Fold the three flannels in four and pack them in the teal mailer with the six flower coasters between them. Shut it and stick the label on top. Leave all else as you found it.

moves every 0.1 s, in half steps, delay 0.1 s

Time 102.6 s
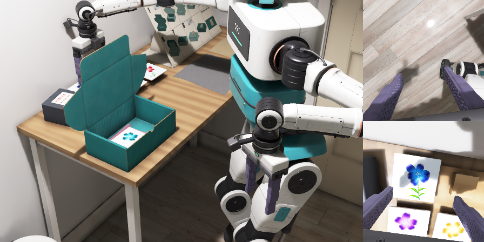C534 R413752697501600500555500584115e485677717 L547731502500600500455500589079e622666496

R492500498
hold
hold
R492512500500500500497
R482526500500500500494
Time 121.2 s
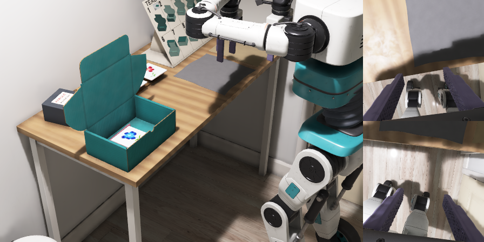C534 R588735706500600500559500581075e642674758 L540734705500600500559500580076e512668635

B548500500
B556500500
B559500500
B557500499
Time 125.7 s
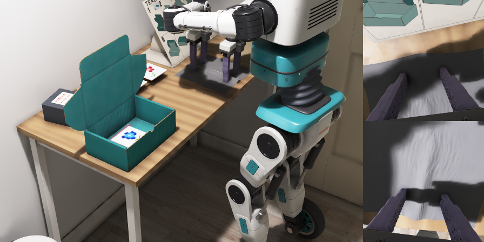C534 R549771728499600500560500580065e601693782 L517771753499600500559500580063e494687683

R502506500499500498490
R500504500498500500490 L500506498499500498490
R500506500500500500500 L500508498499500498490
L500508498500500500497
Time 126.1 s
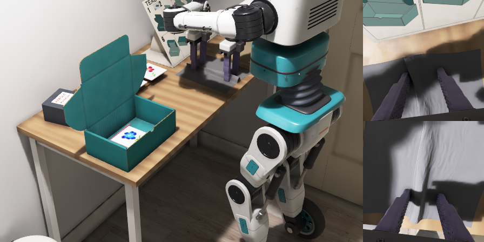C534 R550771728500600500560500580051e601693782 L517771752500600500559500580054e494687683

hold
hold
hold
R502506500500500500490 L500508498500500500490
R502506500500500500490 L500508498500500500490
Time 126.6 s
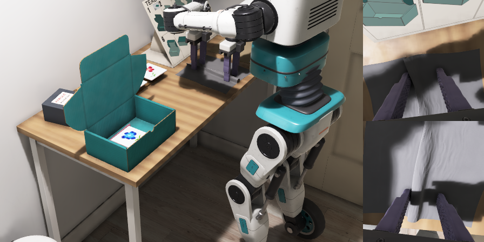C534 R550771728500600500560500580051e601693781 L517771752500600500559500580051e494687683

R500506500500500500490 L498508500500500500497
hold
R502506500500500500496
hold
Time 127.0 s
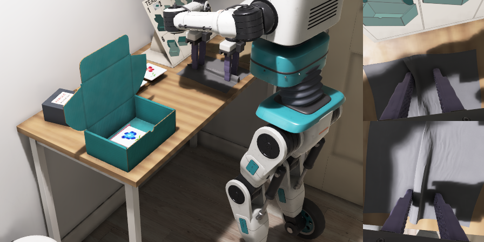C534 R549771728500600500560500580041e601693781 L517771752500600500559500580039e494687683

R502506500499500498490 L499506498500500500490
R502506500499500498490 L499508498500500500490
R500506500500500500497 L500508500500500500497
hold
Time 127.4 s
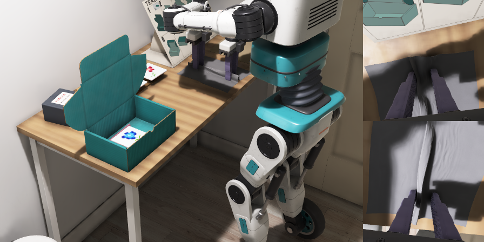C534 R550771728500600500560500580029e601693781 L517771752500600500560500580029e494687683

R502506500500500500490 L500508500498500500490
L500508498500500498490
R502506500500500500497 L499508498500500500497
hold
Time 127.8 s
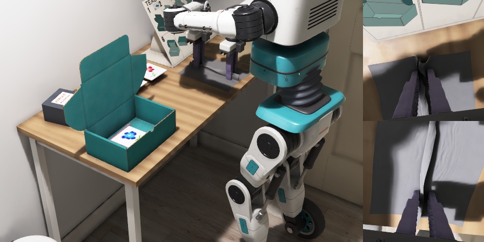C534 R549771728500600500560500580014e601693782 L517771752500600501559500580015e494687683

R502506500498500500493 L500508500500500500493
R502506500499500498493 L500508500500500500493
R502508500
hold
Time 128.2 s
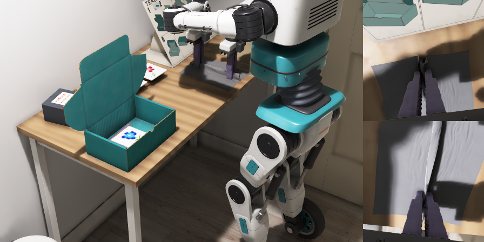C534 R549771728500600500560500580005e601693782 L517771752500600500560500580008e494687683

R502506500500500500500
hold
hold
R502508500
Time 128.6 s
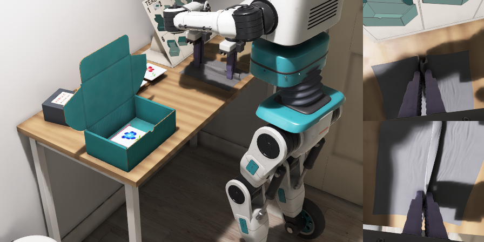C534 R549771728500600500559500580005e601693781 L517771752500600500560500580008e494687683

L499508498
hold
R502506500
hold
hold
hold
R502508500
hold
hold
R502506500
L498510500
hold
R502508500
L499508498
hold
R502506500
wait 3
R502508500
hold
L498510500
R502506500
hold
R502508500
L499508498
L499508498500500500500
R502506500
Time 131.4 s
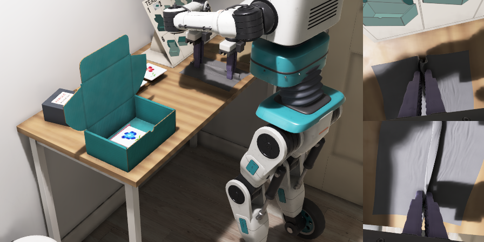C534 R549771728500600500559500580005e601693781 L517771752500600500560500580007e494687683

hold
hold
hold
R502508500
L498510500
hold
R502506500
L498508500
R502508500
hold
hold
R502506500
hold
hold
R502508500
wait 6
R500500502 L500502502500500500500
hold
R498502500500500500495 L500502500
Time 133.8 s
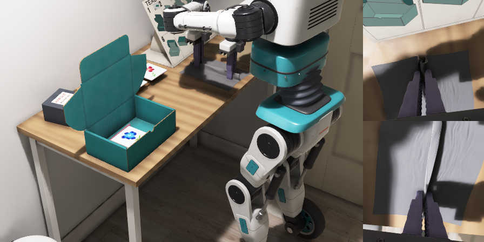C534 R549771728500600500559500580004e601693782 L517771753500600500560500580006e494687683

L500502498500500500495
hold
hold
R500500500 L500500500
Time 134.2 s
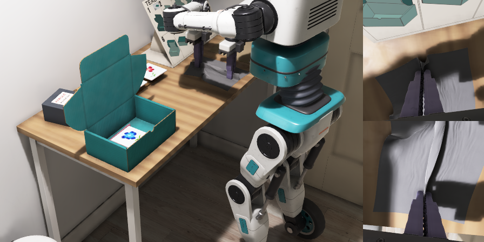C534 R549771728500600500559500580002e601693781 L517771753500600500560500580003e494687683

hold
hold
hold
R500500500500500500510 L500502500500500500510
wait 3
L500500500500500500497
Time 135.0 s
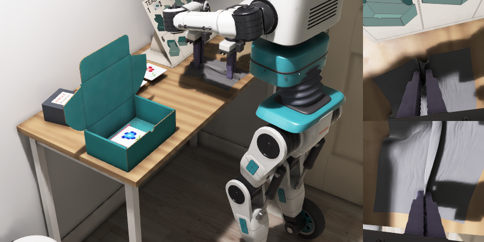C534 R549771728500600500559500580003e601693781 L517771752500600500560500580013e494687683

L500500500500500500494
L500500500500500500494
L500500500500500500494
hold
L500500500500500500509
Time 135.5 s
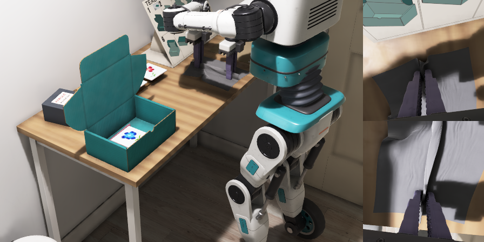C534 R549771728500600500559500580012e601693781 L517771752500600500560500580004e494687683

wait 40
R500500500500500500494 L500500500500500500494
R500500500500500500494 L500500500500500500494
R500500500500500500494 L500500500500500500494
hold
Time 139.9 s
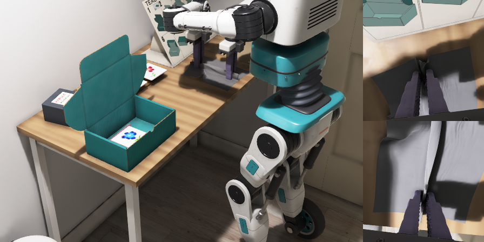C534 R549771728500600500559500580012e601693781 L517771752500600500560500580013e494687683

R500500500500500500495
L500500500500500500495
hold
hold
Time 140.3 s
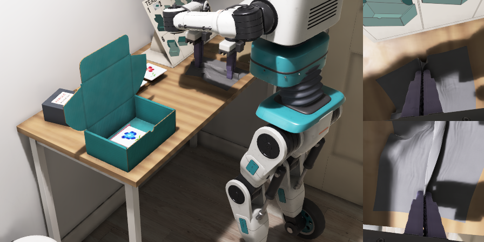C534 R549771728500600500559500580002e601693781 L517771752500600500560500580003e494687683

hold
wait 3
R502494500 L498494500
R504486499 L499488498
R504474499 L500476498500498502500
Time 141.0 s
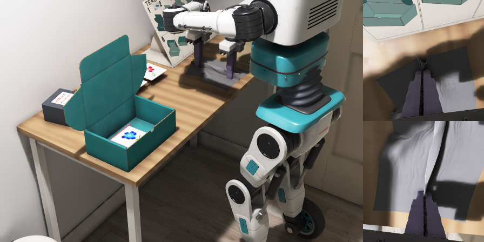C534 R549771728500600500559500580002e601693782 L517771752500600500560500580003e494687683

R502464500 L500464500
R500456500 L500456500
R500454500 L500454500
R501452502 L500452500
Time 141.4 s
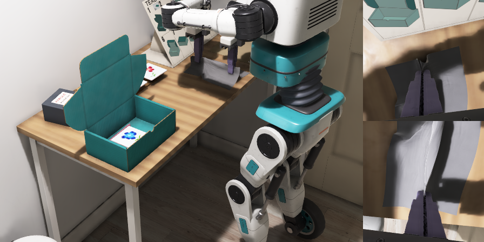C534 R550762728500600500559500580002e601688783 L517762752499600500559500581003e492682682

R503452503500498500500 L499452498498496500500
R503452505500496500500 L498452500
R503454505500496500500 L500454500500496500500
R504456507500496500500 L498456500500494500500
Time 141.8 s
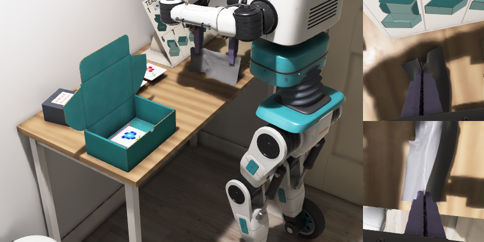C534 R550753728499600500558500581002e601684784 L517753752500600500558501582003e491678682

R503460505500496500500 L499460498
R503468503500496498500 L500468498500496500500
R501476502500496498500 L500476500
R501486502 L500486502
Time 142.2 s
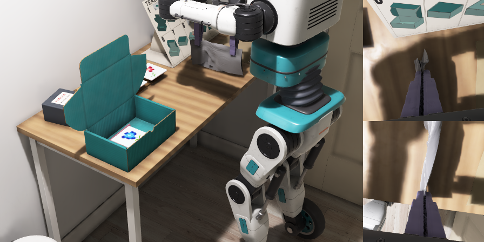C534 R551743730500600500555500583002e601678786 L517744752500600500555500584003e490673682

hold
R500500500 L500500500
hold
hold
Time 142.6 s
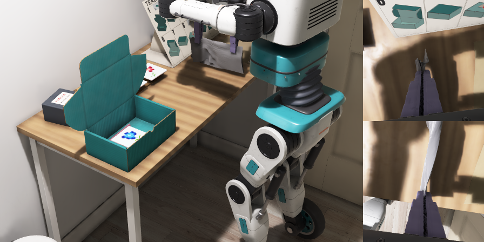C534 R551742730500600500555500584002e601678786 L517743752500600500555500584003e490672682

hold
hold
hold
hold
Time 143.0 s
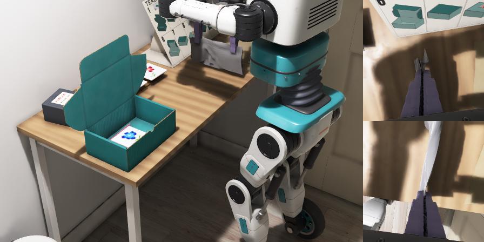C534 R551742730500600500555500584002e601678786 L516743752500600500555500584003e490672682

hold
hold
hold
R495500495 L497500493
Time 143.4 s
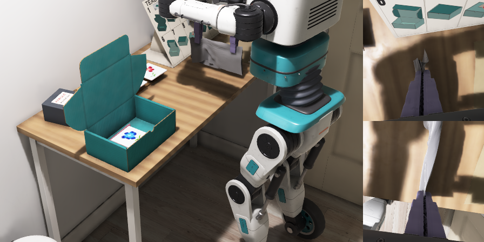C534 R551742730500600500555500584002e601678786 L516743752500600500555500584003e490672682

R491500488 L493500488
R490500483 L488500483
R488502481 L486500480
R487502478 L486502480
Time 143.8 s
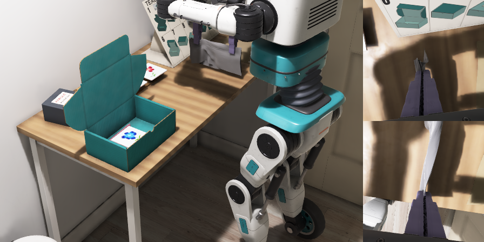C534 R550742727500600500555500584002e598678784 L515743750499600500555500584003e488672680

R485502478 L485502478
R483500476 L483500476
R482500473 L482500473
R480500471 L482500471
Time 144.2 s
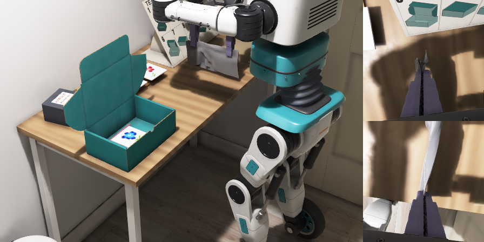C534 R546743722500600500555500583002e591679780 L511743744500600500555500584003e483672673

R480502471498500501500 L481502469
R479502468 L479502468
R479502468 L479500468
R477502466 L479500466
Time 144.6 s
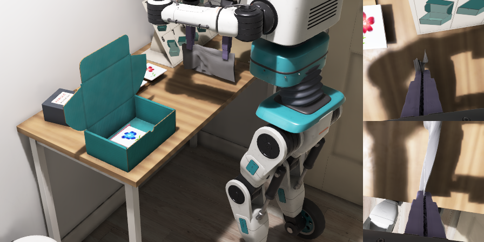C534 R541743715500600499555501583002e585679775 L507743737500600500555500584003e480672666

R477502466 L477502466499500498500
R477508466 L477510468
R480516473 L482518473
R494522490 L496524493
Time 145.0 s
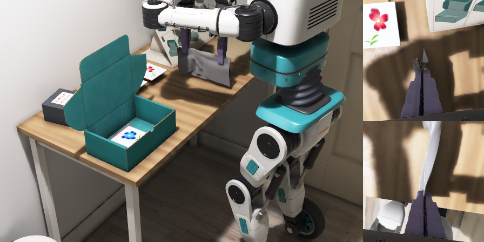C534 R536744708500600500555500583002e579680769 L502744730501600500555500584003e476673659

R508524510 L509526512
R515528524 L517526524500500502500
R518528527 L518528529
R518528527 L518530529502500500500
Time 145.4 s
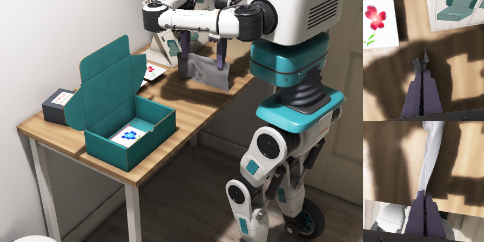C534 R538749710500600499555501584002e582682771 L503749732500600499555500584003e478676662

R516530526 L518530527
R516530526 L517528524
R517528524 L517528524
R517528524 L517528524
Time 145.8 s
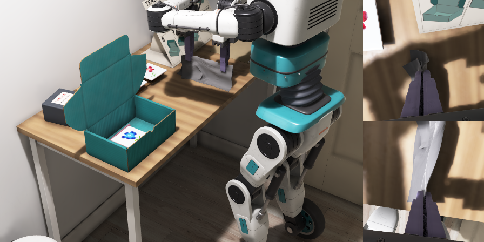C534 R541756715500600499555501584002e587685775 L507756738500600500555500584003e481679668

R517528524 L515526524
R515528522 L513526524
R515526522 L515526522
R513520522 L515522522
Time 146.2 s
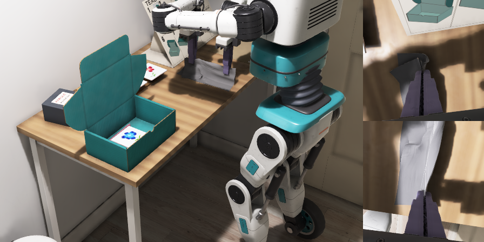C534 R545762720500600499555501584002e593688779 L511762743500600500555500584003e485682674

R515518522 L513516522
R515516522 L515514522
R513512522 L515512522
R512510519 L512510519
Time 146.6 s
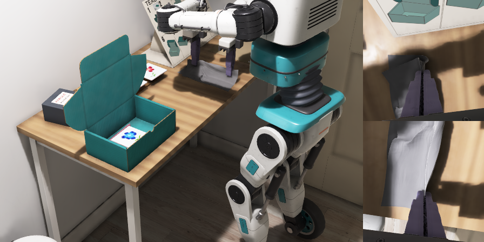C534 R548766725500600499555501584002e598689781 L514766748500600500555500584003e489685678

R512510517 L510510517
R511508515 L511508515
R509506512 L509506512
R504504507 L504504507
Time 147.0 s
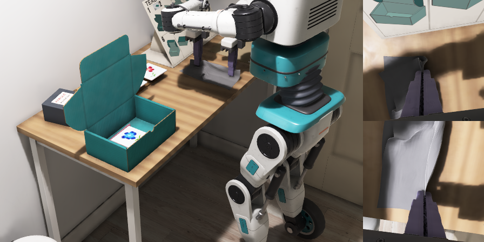C534 R551768730500600499555501583002e603689784 L517768752500600500555500584003e493686683

L501502502
hold
hold
R501500502502500500510 L500500502500500500510
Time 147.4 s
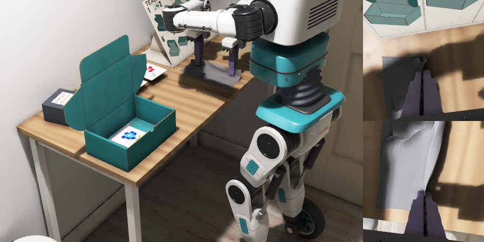C534 R551769730500600499555501584002e603689784 L517769753500600500555500584003e494686683

R503500505502500499528 L501502504500500500528
R503500507 L503502505
R504498509500500500540 L503500507500500500540
R506496510500500500531 L504496507500500500540
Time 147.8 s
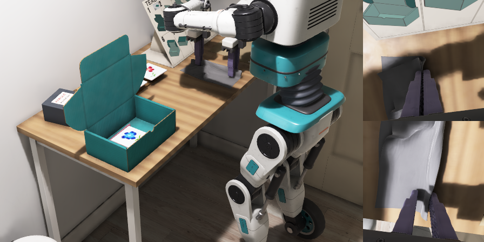C534 R552769731500600500555500584033e603689784 L517769754500600500555500584008e494686684

R504490507500500500518 L506490508500500500540
R503474505 L503474505500500500520
R501458502500500500506 L501458502500500500508
R500452500 L500450502
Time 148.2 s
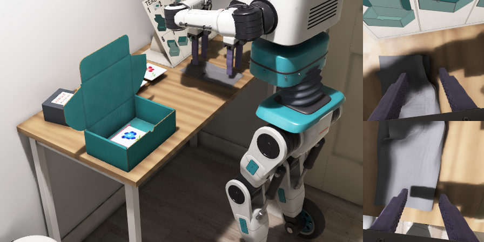C534 R553763733500600500555500584066e605686786 L518763755500600500555500584067e494684685

R500452498500500500506 L500452500500500500505
R500456500 L500456500
R500462500500500500503 L500462500498500500503
R500468500 L500468502
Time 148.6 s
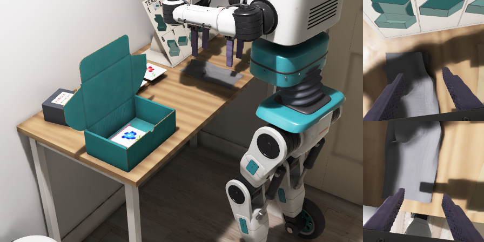C534 R553753733500600500555500584075e605681787 L518754755500600500555500584075e493679685

R500476500 L500476500500500500500
R500486500 L500486500
hold
hold
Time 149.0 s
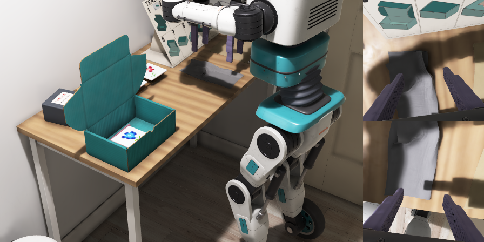C534 R553750733500600500555500584075e604679787 L518750755500600500555500584075e493677685

hold
R492510490500500498484 L492508490500500500484
R484520480500500498460 L485518478500500500460
R476528472500500500460 L475526467500500500460
R470532469500500500460 L472530463500500500460
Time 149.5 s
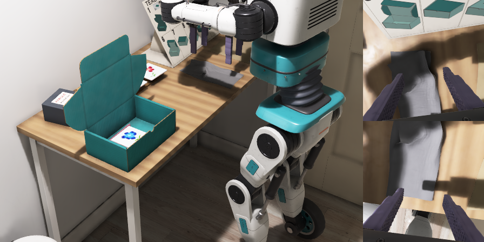C534 R550753730501600500555499584059e599681784 L516753752500600500555500584075e490679681

R469534464500500500460 L471534458
R468538462498500501472 L469538458500500500460
R474544469 L475544467500500500470
R484548480500500500500 L483550478
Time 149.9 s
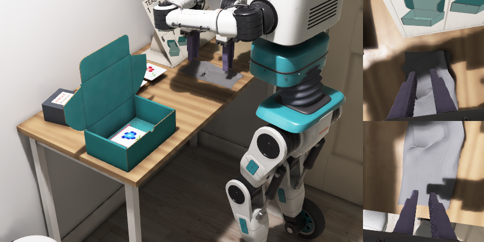C534 R544761722501600500555500584004e592687778 L509761743500600500555500584009e484682672

R489544487 L489546485
R492534492 L490534490
R495518495 L496518493
R499506498
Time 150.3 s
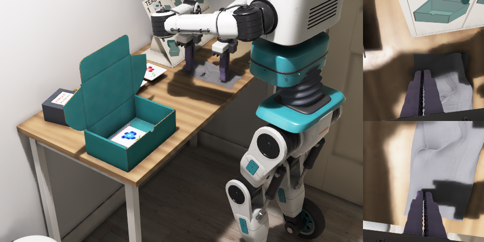C534 R542770719501600500555499584004e590691775 L507769740500600500555500584004e484686670

hold
hold
L500502500
R500502500
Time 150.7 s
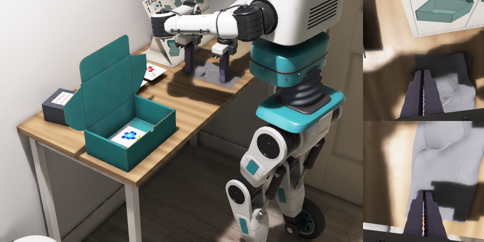C534 R541770719501600500555500584004e590691775 L507770740500600500555500584004e484686670

R500504500 L500504500
R500504500
R500502500 L500504500
R500502500 L500504500
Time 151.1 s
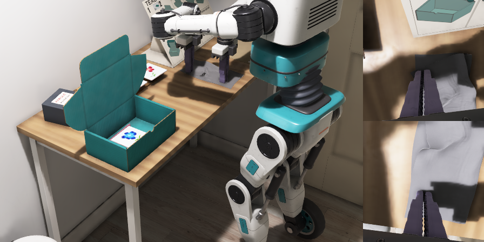C534 R541771719501600500555500584004e590691775 L507770740500600500555500584004e484686670

R500504500 L500504502
R500504500 L496504507
L494504509
R500502500 L491504510
